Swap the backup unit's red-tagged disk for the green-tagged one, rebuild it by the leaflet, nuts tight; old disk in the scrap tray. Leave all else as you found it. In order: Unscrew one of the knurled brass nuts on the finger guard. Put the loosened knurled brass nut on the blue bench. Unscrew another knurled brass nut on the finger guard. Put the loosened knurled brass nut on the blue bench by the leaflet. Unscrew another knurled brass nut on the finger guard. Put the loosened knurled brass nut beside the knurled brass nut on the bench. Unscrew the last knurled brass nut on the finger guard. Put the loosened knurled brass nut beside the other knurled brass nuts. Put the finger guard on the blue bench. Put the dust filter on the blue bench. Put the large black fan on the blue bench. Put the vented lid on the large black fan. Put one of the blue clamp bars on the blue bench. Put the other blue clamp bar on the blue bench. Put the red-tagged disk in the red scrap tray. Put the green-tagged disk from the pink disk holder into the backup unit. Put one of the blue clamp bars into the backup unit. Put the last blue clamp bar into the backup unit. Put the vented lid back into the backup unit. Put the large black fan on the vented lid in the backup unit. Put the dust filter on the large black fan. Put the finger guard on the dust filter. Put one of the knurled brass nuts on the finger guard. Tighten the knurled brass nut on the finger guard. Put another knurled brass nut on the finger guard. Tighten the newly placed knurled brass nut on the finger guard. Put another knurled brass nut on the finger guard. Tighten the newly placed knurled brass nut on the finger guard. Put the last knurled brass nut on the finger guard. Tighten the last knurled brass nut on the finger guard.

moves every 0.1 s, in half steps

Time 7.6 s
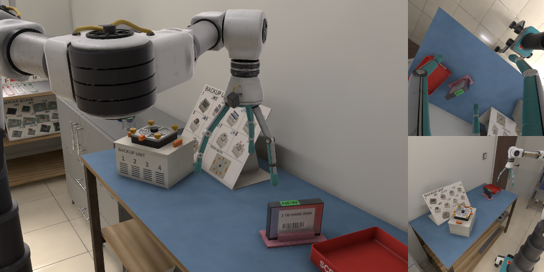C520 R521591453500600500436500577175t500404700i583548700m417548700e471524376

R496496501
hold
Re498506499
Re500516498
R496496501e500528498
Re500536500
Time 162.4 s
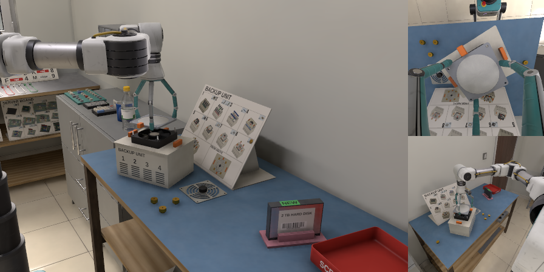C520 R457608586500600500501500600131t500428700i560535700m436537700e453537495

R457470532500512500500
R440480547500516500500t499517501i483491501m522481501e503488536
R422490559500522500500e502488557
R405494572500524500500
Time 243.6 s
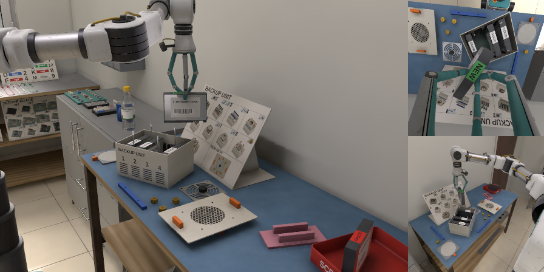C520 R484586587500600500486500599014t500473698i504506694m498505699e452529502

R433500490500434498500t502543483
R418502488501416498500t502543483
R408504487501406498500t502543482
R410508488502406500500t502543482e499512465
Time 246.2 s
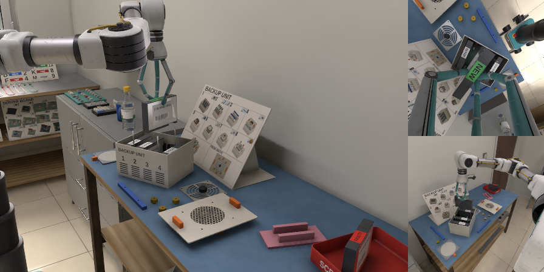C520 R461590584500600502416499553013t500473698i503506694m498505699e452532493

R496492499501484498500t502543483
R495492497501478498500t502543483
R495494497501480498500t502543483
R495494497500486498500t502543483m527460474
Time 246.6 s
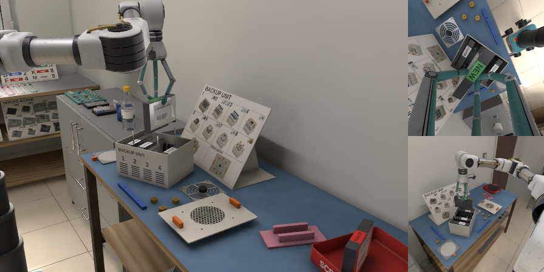C520 R460590584501600503410500544013t500473698i503506694m498505699e452532492

Rt502543483
Rt502543483
Rt502543483m528460474
Rt502543483
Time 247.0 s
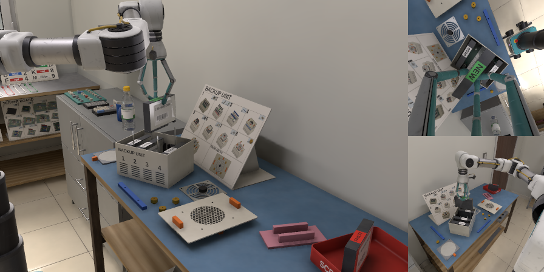C520 R460590584501600502409500542013t500473698i502506694m497505699e452532492

Rt502543483
R496494501t502543483
R496498501502498500500t502543483
R494504501502496500500t502543483
R494514500t502543483
R494524500t502543483
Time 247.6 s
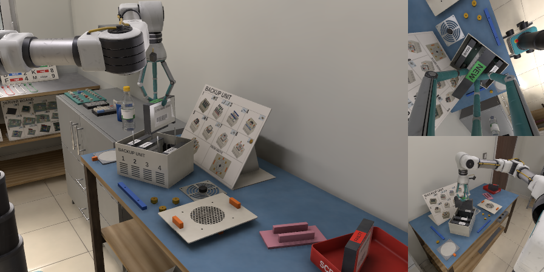C520 R460592584501600503409500541013t500473698i502506694m497505699e452533491

R496538501t502543483
R496550501t502543483
R496558501t502543483
R496562501t502543483
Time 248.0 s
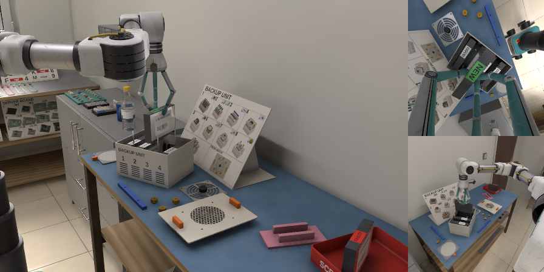C520 R460601584501600503409499541013t500473698i502506694m497505699e452537491

R496560499t502543483
R496556499t502543483e498524492
R496544499t502543483e498518492
R496532501t502543483e499514494
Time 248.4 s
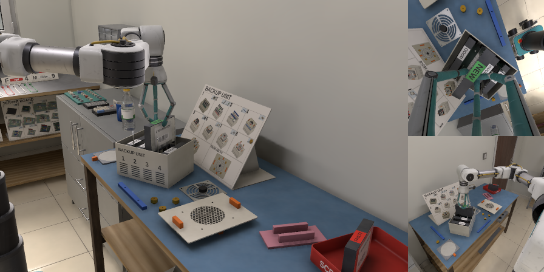C520 R460611584501600503409499541013t500473698i502506694m497505699e451542490

R496520501t502543483e499510496
R498510500t502543483
R498502500t502543483
Rt502543483
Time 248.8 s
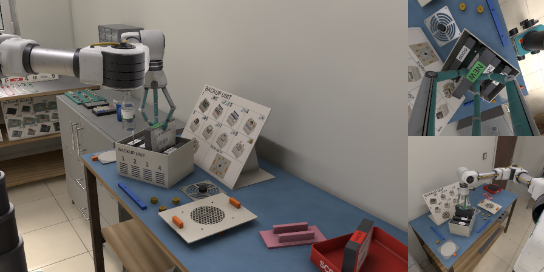C520 R460614584501600503409499541013t500473698i502506694m497505699e451543490

Rt502543483m529461473
Rt502543483
Rt502543483
Rt502543483
R496494501t502543483
R496496501500498498500t502543483
R496500501t502543483
R496504499t502543483
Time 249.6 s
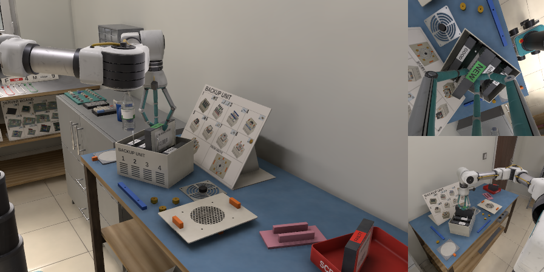C520 R460614584501600503408500540013t500473698i502506694m497505699e451543490

R496506499t502543483
R496506499t502543483
R496508501t502543483
R496508501t502543483
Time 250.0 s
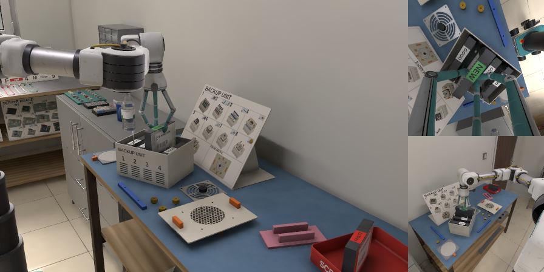C520 R460616584501600503408500540013t500473698i502506694m497505699e451544490

R498506500t502543483
Rt502543483
Rt502543483
Rt502543483
Rt502543483
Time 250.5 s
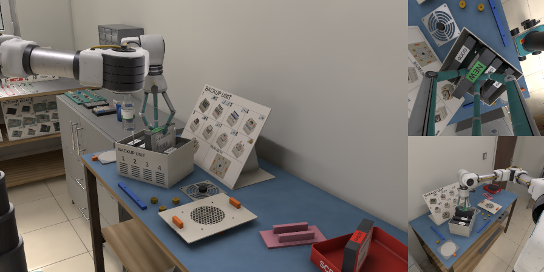C520 R460617584501600503408500540013t500473698i502506694m497505699e451545490

Rt502543483
R496496499t502543483m530461473
R496502499t502543483
R496510499t502543483
R496518501t502543483
R496526501t502543483
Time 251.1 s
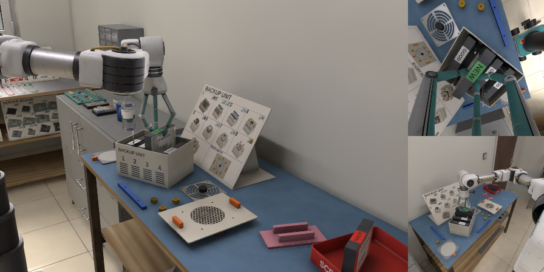C520 R460619583501600503408500540013t500473698i502506694m497505699e451546490

R496534501t502543483
R496538501t502543483
R498536500t502543483
R496532501t502543483
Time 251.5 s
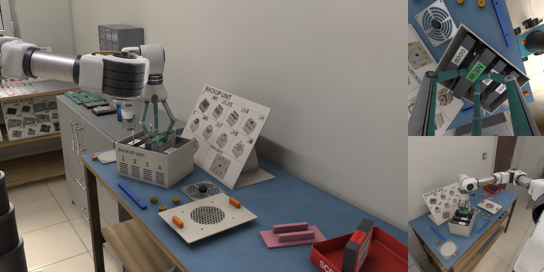C520 R460626583501600503408500540013t500473698i502506694m497505699e451549490

R496526501t502543483m530462473
R496518501t502543483
R498510499t502542484
Rt502542484
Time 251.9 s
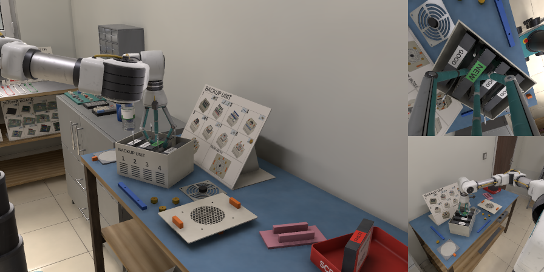C520 R460630584501600503408500540014t500473698i502506694m497505699e451551490

Rt502542484
R496494501t502543484
Rt502543484
Rt502542484
R496496501t502543484
R498500500t502543484
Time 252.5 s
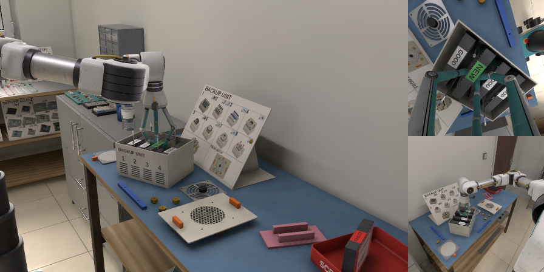C520 R460631583501600503408500540013t500473698i502506694m497505699e450552490

R498504500t502543484
R498506500t502543484m531462473
R496506501t502543484
R496506501t502543484
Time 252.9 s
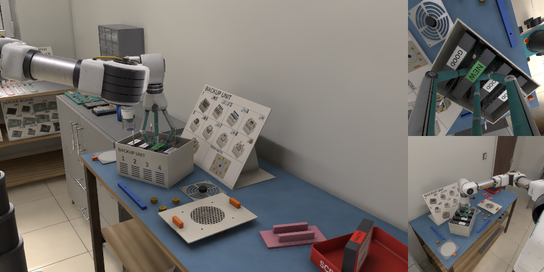C520 R460633583501600503408500540013t500473698i502506694m497505699e450552490

R496504501t502543484
R498504500t502543484
R498506499t502543484
R496508499t502543483
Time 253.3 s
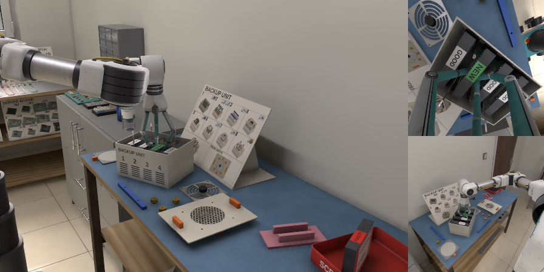C520 R460634584501600503408500540013t500473698i502506694m497505699e450553490

R496512499t502543483
R498516499t502543484
R498520499t502542484
R498522499t502542483e500504498
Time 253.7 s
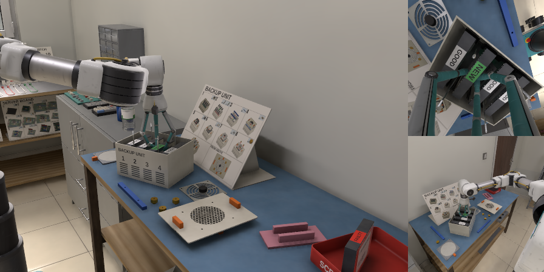C520 R460634584502600504408500540013t500473698i502506694m497505699e450553490

R497524497t502543483m531463473
Rm544471468
hold
hold
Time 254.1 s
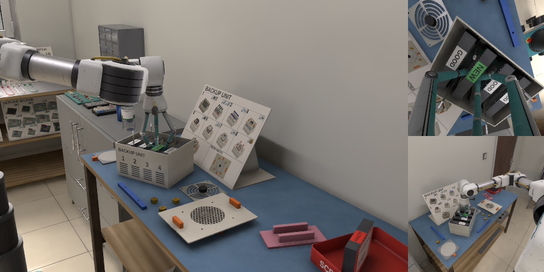C520 R461634584503600504409501540014t500475697i503508694m498507698e450553490

hold
R494518500t500529490i479483488m532478480
R494514500t500509498i494495497m510493496
R494510500t500499500i500500501m499500500
R494504500t500499500i501500500m499500500
R494494500t500499500i501500500m499500499
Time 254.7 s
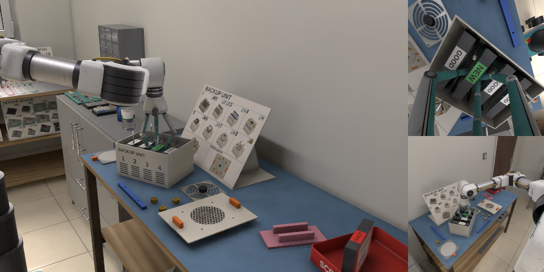C520 R460636584502600503408500540019t500472698i504509694m495508699e450553491

R493486498t500499500i502501500m499501499
R496482499t500494501i509504502m494503500
R496474499t500491501i515505503m487505500
R496452501t500493501i515504504m483506501
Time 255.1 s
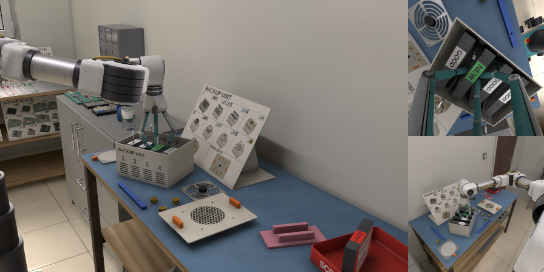C520 R460634583502600503408500540029t500467698i511512696m491510699e450552490

R496424501t500499501i510502503m487504501
R498400500t500502500i505501501m493502500
R496388501498500500500t500504501i503500501
R497398503498502500500t500504500e504450501
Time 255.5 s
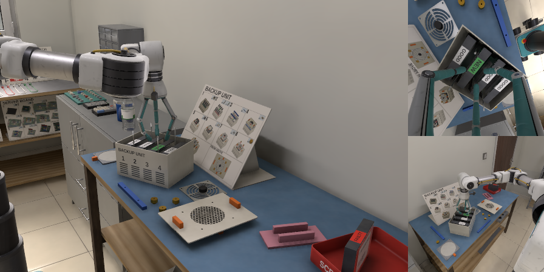C520 R460620583502600503408500540049t500465699i524515699m475515699e451547490

R497416511t500504500m499500500
R493442529498508500500t500504500
R490464548499512502500
R485480576499520502500
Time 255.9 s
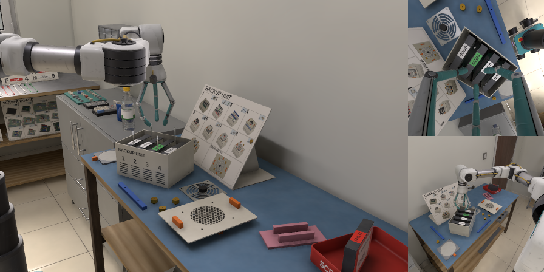C520 R460609587501600502410500543046t500470700i525514700m475515699e452541494

R483488602498526500500
R478494621500532500500
R474498633500534500500
R475508626500534500500e486504621
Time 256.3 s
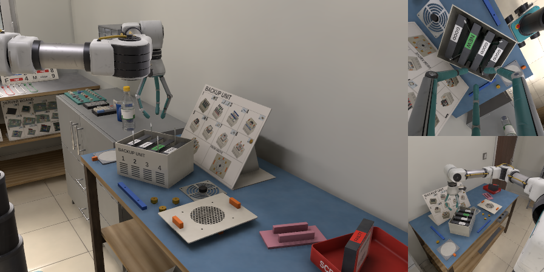C520 R457608602501600502416500555046t500471700i525514700m475515699e452541512

R478518615500532500500e481506612
R482538598500526500500e479514596
R485558586500524500500
R486584580500522500500
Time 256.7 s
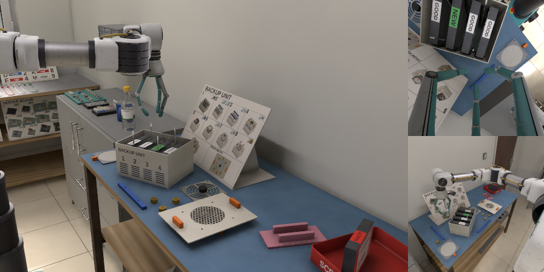C520 R454613622500600500428500570046t500471700i525514700m475515699e449543530

R485602578500522500500
R484616581500522498500
R484618581501520498500
R484608572501518498500
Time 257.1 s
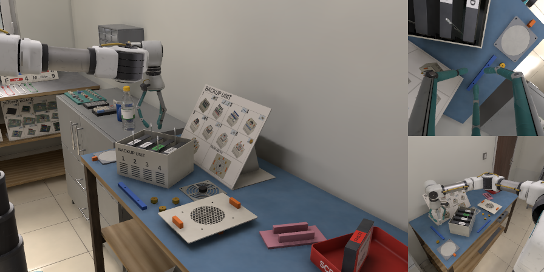C520 R452631635500600500438500578046t500471700i525514700m475515699e442552544

R487592561501516498500
R490568548502512500500e461532556
R492550533502510500500
R495530522
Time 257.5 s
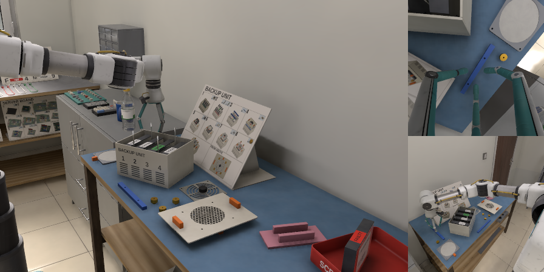C520 R451644644500600500444500583046t500471700i525514700m475515699e436558554

R495518514
R498508507500502498500
R497502503
hold
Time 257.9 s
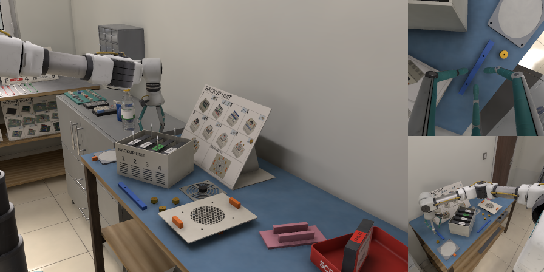C520 R450647646500600500445500584046t500471700i525514700m475515699e434560556

hold
R498506500
R498516500
R497528503
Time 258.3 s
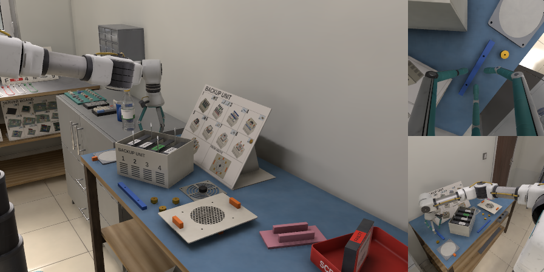C520 R450649646500600500445500584046t500471700i525514700m475515699e433560556

R497534503
R496536501
R498536500
R498528499
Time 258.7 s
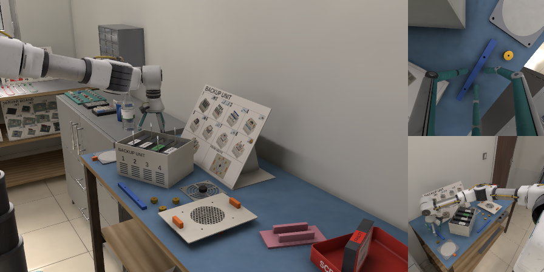C520 R450655646500600500445500584046t500471700i525514700m475515699e432563557

R498520500
R496512501
hold
hold
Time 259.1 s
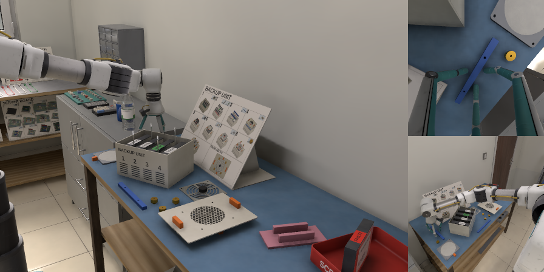C520 R450657646500600500445500584046t500471700i525514700m475515699e431565558

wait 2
Ri501501500
Rt500506500i495498500m504497500
Rt500512500i490495500m509495500
Rt500512500i490494500m510494500
Rt500506500i491495500m509495500
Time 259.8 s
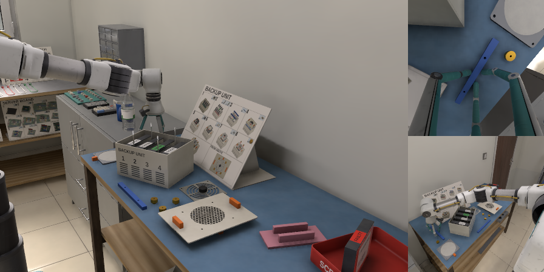C520 R450657646500600500445500584026t500482700i517510699m483510699e431565558

Rt500504500i496497500m504498500
Rt500503499i498499499m501499499
Rt500508497i494496497m505496497
Rt500511496i489493496m510493496
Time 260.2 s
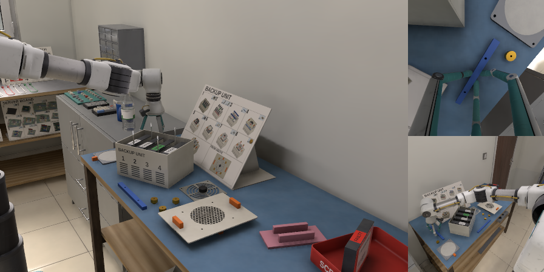C520 R450657646500600500445500584019t500484699i513509699m486509699e431565558

R498496500t500512496i488491495m512491495
R498490500m510492496
R498482500i496492498m504492498
R498472499i495493498m505493498
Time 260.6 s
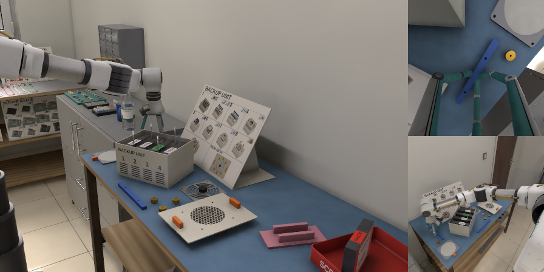C520 R451656646500600500445500584012t500484699i507508697m493508697e431565558

R496468499
R496466499
R498470500
R498474500
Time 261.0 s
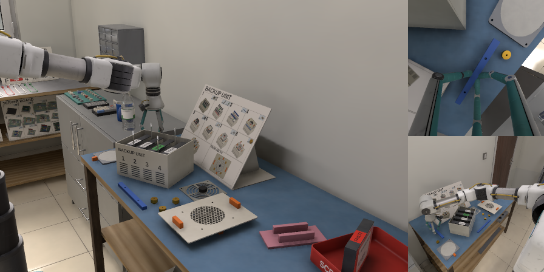C520 R450651646500600500445500584012t500484699i507508697m493508697e432563557

R498482500
hold
hold
hold
R499478496500502500500
